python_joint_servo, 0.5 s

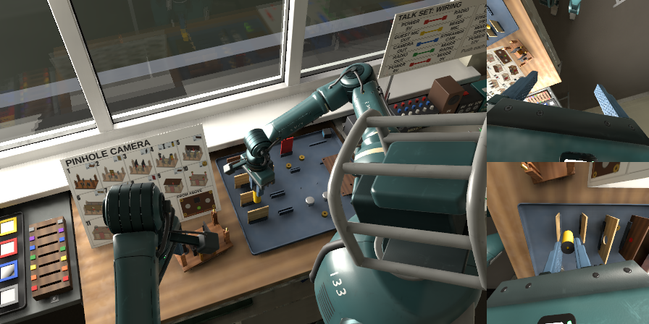R joints 82 75 -108 111 -103 66 -10, 373 -366 142, 0 -1 -100, 76 -65 1, 23. L joints 122 34 -79 93 -60 115 -112, 390 146 566, 0 0 -100, 0 100 0, 110. Torso joints 499. Base. Camera 171 393 1226, 19 -60 -77, -96 -28 -2
right.servo_j([1.424, 1.304, -1.888, 1.938, -1.793, 1.160, -0.169])
right.gripper.move(0.023)
left.servo_j([2.122, 0.602, -1.382, 1.627, -1.043, 2.010, -1.949])
left.gripper.move(0.110)
torso.move(0.499)
base.move(0.000, 0.000, 0.000)

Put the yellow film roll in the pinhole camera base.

right.servo_j([1.454, 0.939, -1.814, 1.740, -1.705, 1.248, -0.002])
right.gripper.move(0.000)
left.servo_j([2.123, 0.601, -1.381, 1.625, -1.042, 2.012, -1.950])
